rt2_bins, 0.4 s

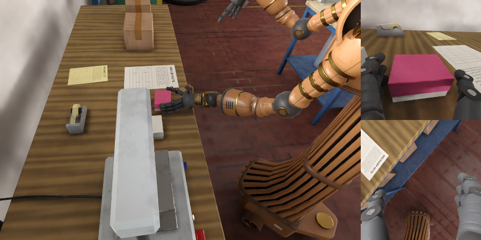R 684 -243 265, 38 16 -91, 4 -99 -16, 126, tips 0 -75 145, 23 74 147, 0 74 147, -23 74 147. L 674 291 42, 87 46 -16, 47 -88 1, 126, tips 0 73 145, 23 -71 147, 0 -71 147, -23 -71 147. Camera 163 910 807, 37 -54 -76, -80 -60 4

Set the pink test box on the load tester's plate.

0 128 128 128 128 128 128 0 128 128 128 128 128 128 128 128 128 128 128 128 128 128 128 128 128 128 81 128 121 128 128 140 128 128 140 128 128 140 128
